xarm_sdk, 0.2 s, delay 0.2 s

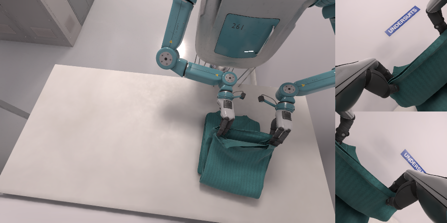R 502 -32 200, 69 -4 -72, 72 -4 69, 1, tips 8 34 124, 21 46 124, 1 53 128. L 515 171 202, 70 -9 -71, -70 9 -70, 0, tips 17 -34 124, 22 -48 125, 8 -50 126. Base. Camera 725 -241 860, -39 -5 -92, -15 99 1
right.set_servo_cartesian([501.5, -32.4, 199.7, 136.0, -0.2, 86.9])
right.set_gripper_position(6)
right.move_thumb(7.5, 34.1, 123.9)
right.move_index(21.0, 46.2, 124.2)
right.move_middle(0.5, 53.4, 128.4)
left.set_servo_cartesian([515.5, 171.3, 202.2, -135.3, 0.2, -97.3])
left.set_gripper_position(2)
left.move_thumb(16.7, -33.8, 124.3)
left.move_index(21.6, -48.4, 125.1)
left.move_middle(8.3, -49.6, 125.8)
base.move(0.0, 0.0, 0.0)

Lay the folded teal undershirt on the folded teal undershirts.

right.set_servo_cartesian([469.5, -30.3, 163.8, 131.7, 0.0, 86.9])
right.set_gripper_position(1)
right.move_thumb(18.5, 66.0, 110.8)
right.move_index(18.1, 28.2, 114.6)
right.move_middle(5.6, 36.9, 119.0)
left.set_servo_cartesian([484.2, 172.8, 166.2, -131.5, 0.2, -97.3])
left.set_gripper_position(0)
left.move_thumb(18.5, -64.3, 111.0)
left.move_index(18.1, -27.4, 114.0)
left.move_middle(5.2, -38.7, 119.8)
base.move(0.0, 0.1, 0.0)
